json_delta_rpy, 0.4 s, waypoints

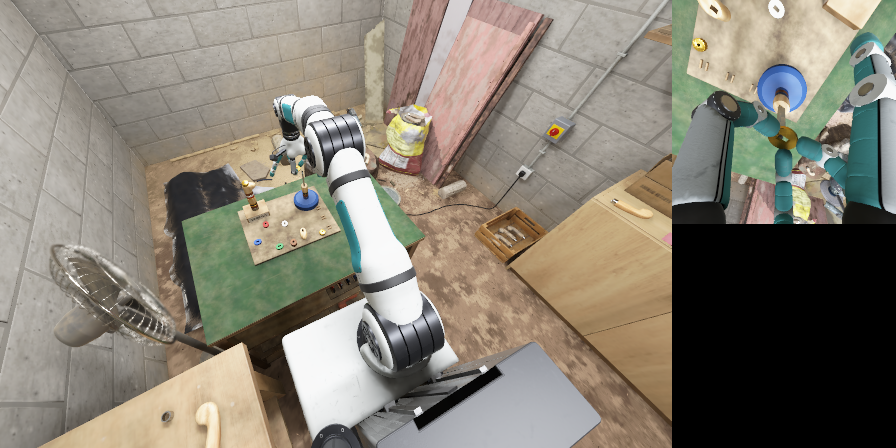R 758 -24 227, 0 0 -100, 90 -43 0, 25, tips 0 -20 133, 93 -30 144, 12 16 133, -12 16 133, -90 -29 145. Base. Camera 10 156 895, 53 -25 -81, -42 -91 0

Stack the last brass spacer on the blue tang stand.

{"arm": {"position": {"x": 6.5, "y": -20.6, "z": -0.6}, "rotation": {"roll": -0.2, "pitch": -0.1, "yaw": 0.2}, "grip": 0.06, "thumb": {"thumb_x": 0.0, "thumb_y": 4.4, "thumb_z": -3.1}, "index": {"index_x": 0.3, "index_y": -0.1, "index_z": -0.2}, "middle": {"middle_x": -3.7, "middle_y": -4.0, "middle_z": -2.9}, "ring": {"ring_x": 3.2, "ring_y": -3.8, "ring_z": -2.5}, "little": {"little_x": -0.4, "little_y": -0.2, "little_z": -0.2}}}
